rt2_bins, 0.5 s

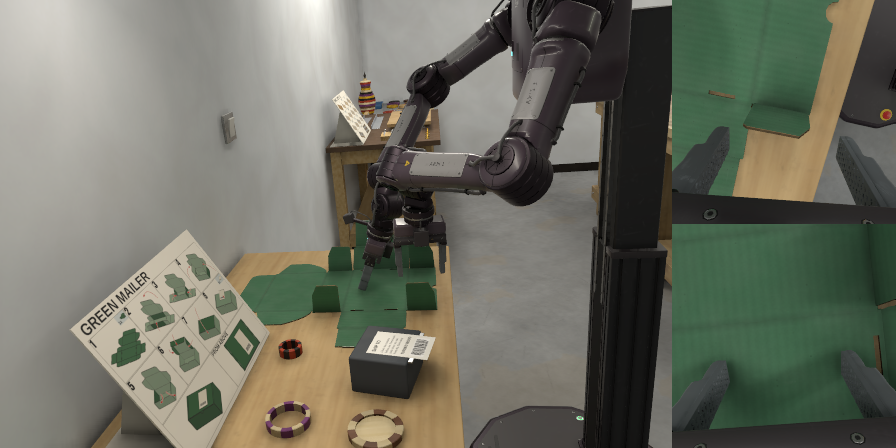R 510 -42 17, 36 0 -93, 1 -100 0, 87. L 355 114 108, 1 -6 -100, -99 -13 -1, 84. Base. Camera 301 1274 639, 19 -92 -33, -98 -16 -11

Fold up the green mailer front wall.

0 128 128 128 128 128 128 52 132 129 79 134 122 107 61 128 128 128
